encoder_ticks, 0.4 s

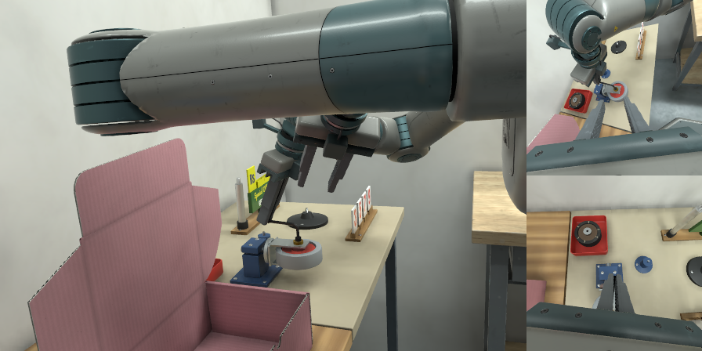R joints 45 42 -50 124 -139 102 70, 593 -245 138, 43 -4 -90, -19 -98 -4, 5. L joints 89 11 -96 138 -137 78 -121, 433 -130 256, 42 -52 -75, -90 -35 -27, 44. Torso joints 869. Base. Camera 170 715 494, 39 -89 -24, -92 -38 -8
2555,2528,1484,3462,463,3208,2841,5,3063,2175,952,3620,490,2939,668,44,869,0,0,2048

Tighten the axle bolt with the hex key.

2605,2535,1416,3458,461,3292,3098,0,3064,2173,953,3621,491,2941,669,44,869,0,0,2048
